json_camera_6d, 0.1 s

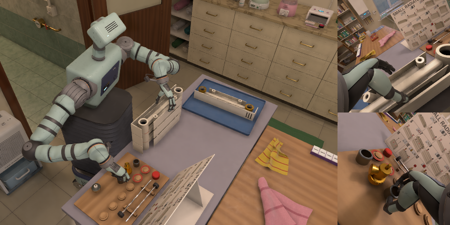R -219 306 1266, -4 72 69, 90 33 -29, 17, tips 14 19 91, 14 60 92, 5 37 63. L -26 -33 1394, -27 81 52, -81 -48 33, 67, tips 12 2 104, 17 -78 106, 3 -78 105. Base. Camera 1968, 4 -72 -69
{"right": {"position": [-0.219, 0.306, 1.266], "rotation": [0.437, -0.613, 0.658, 0.899, 0.328, -0.291], "gripper": 0.017, "thumb": [0.014, 0.019, 0.091], "index": [0.014, 0.060, 0.092], "middle": [0.005, 0.037, 0.063]}, "left": {"position": [-0.026, -0.033, 1.394], "rotation": [-0.518, 0.338, -0.786, -0.812, -0.482, 0.329], "gripper": 0.067, "thumb": [0.012, 0.002, 0.104], "index": [0.017, -0.078, 0.106], "middle": [0.003, -0.078, 0.105]}, "base": [0.000, 0.000, 0.000]}

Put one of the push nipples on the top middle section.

{"right": {"position": [-0.219, 0.306, 1.266], "rotation": [0.437, -0.613, 0.658, 0.899, 0.328, -0.291], "gripper": 0.017, "thumb": [0.014, 0.019, 0.090], "index": [0.014, 0.059, 0.090], "middle": [0.005, 0.037, 0.061]}, "left": {"position": [-0.017, -0.054, 1.380], "rotation": [-0.501, 0.347, -0.793, -0.825, -0.470, 0.315], "gripper": 0.068, "thumb": [0.013, 0.002, 0.104], "index": [0.017, -0.078, 0.105], "middle": [0.003, -0.079, 0.105]}, "base": [0.000, 0.000, 0.000]}
